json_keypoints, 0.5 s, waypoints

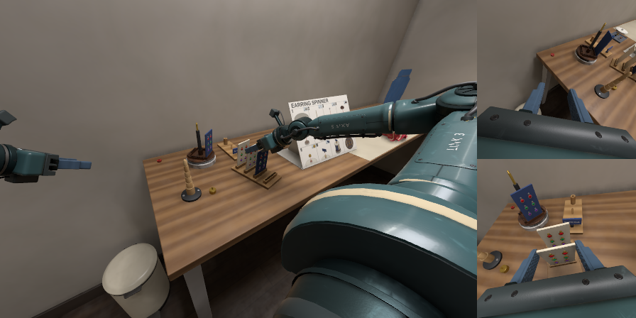R 460 -526 986, 82 2 -58, 3 -100 0, 70. L 669 -24 1041, 40 -72 -57, -87 -49 0, 45. Base. Head -45 31. Camera 93 -64 1280, 61 -61 -51, -71 -70 0
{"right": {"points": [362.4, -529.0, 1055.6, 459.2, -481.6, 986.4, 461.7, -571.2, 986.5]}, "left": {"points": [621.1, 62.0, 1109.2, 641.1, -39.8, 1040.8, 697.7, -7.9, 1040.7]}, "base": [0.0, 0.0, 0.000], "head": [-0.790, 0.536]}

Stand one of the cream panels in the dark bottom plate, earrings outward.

{"right": {"points": [361.4, -528.4, 1054.9, 458.7, -487.2, 985.7, 460.2, -566.0, 985.7]}, "left": {"points": [621.3, 61.7, 1108.8, 641.3, -39.7, 1039.8, 697.8, -7.9, 1039.9]}, "base": [0.0, 0.1, 0.000], "head": [-0.788, 0.537]}
